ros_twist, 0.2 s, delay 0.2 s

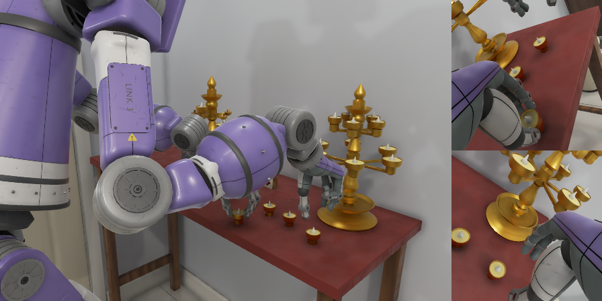R 295 -453 99, 5 -2 -100, 93 -37 6, 52, tips 15 13 124, 24 80 125, 6 80 125, -10 40 66. L 313 -258 35, 3 -4 -100, -48 88 -5, 23, tips 15 -28 124, 24 -66 125, 6 -66 125, -10 -40 60. Base. Camera -406 -649 431, 82 49 -29, 51 -86 1

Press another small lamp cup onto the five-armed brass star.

right_twist: {linear: {x: 0.000, y: 0.000, z: 0.000}, angular: {x: 0.00, y: 0.00, z: 0.00}}
right_gripper: {position: 0.052}
right_thumb: {thumb_x: 0.000, thumb_y: 0.000, thumb_z: 0.000}
right_index: {index_x: 0.000, index_y: 0.000, index_z: 0.000}
right_middle: {middle_x: 0.000, middle_y: 0.000, middle_z: 0.000}
right_ring: {ring_x: 0.000, ring_y: 0.000, ring_z: 0.000}
left_twist: {linear: {x: 0.003, y: 0.002, z: 0.017}, angular: {x: 0.00, y: 0.00, z: 0.00}}
left_gripper: {position: 0.008}
left_thumb: {thumb_x: 0.000, thumb_y: 0.000, thumb_z: 0.000}
left_index: {index_x: 0.000, index_y: 0.000, index_z: 0.000}
left_middle: {middle_x: -0.003, middle_y: 0.004, middle_z: -0.005}
left_ring: {ring_x: 0.000, ring_y: -0.005, ring_z: -0.004}
cmd_vel: {linear: {x: 0.000, y: 0.000}, angular: {z: 0.00}}
